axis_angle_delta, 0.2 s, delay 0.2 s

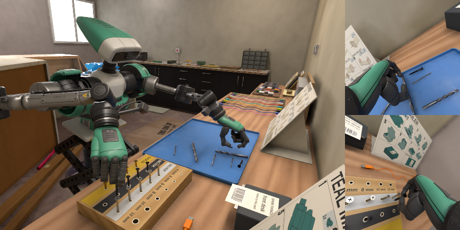R 550 -433 105, 3 -13 -99, 81 -58 10, 0, tips 18 36 106, 19 53 108, 6 44 67, -10 42 59, -22 41 53. L 718 41 43, 16 -3 -99, -98 -15 -15, 12, tips 17 -28 106, 17 -66 108, 7 -44 74, -10 -40 66, -21 -39 60. Base. Camera 862 -737 426, -46 83 -32, 87 49 4

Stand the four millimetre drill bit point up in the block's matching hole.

right position: 0.0 0.0 -0.3; gripper: 0.0; thumb: 0.0 0.3 -0.1; index: 0.0 -0.3 -0.1; middle: 0.0 0.0 0.1; ring: 0.0 0.0 0.0; little: 0.0 0.0 0.1
left position: 0.1 -0.1 -0.2; rotation: -0.07 -0.20 0.98 1.5; gripper: 1.2; thumb: 0.0 0.0 0.0; index: 0.0 0.0 0.0; middle: 0.0 0.0 0.0; ring: 0.0 0.0 0.0; little: 0.0 0.0 0.0
base: 0.0 0.0 0.0
